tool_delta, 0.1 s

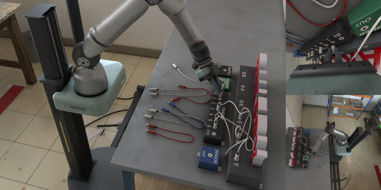R 304 865 1027, 42 72 -55, 80 0 60, 10. Base. Camera 1764, -2 65 76, 100 4 0

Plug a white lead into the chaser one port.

R505500505500499500490 B500500500
